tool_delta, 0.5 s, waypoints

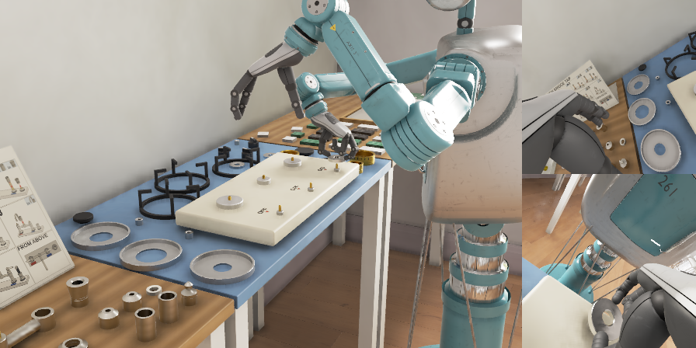R 204 548 1694, 0 100 0, 80 0 -60, 28, tips 16 18 107, 16 76 107, 6 45 63. L 11 286 1191, 0 100 0, 99 0 -14, 96, tips 15 12 123, 21 -106 124, 4 -106 125. Base. Camera 628, -1 33 95, 100 2 0

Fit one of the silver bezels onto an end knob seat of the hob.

R499501517500500500485t500504499i500495498m500500500 L500500500
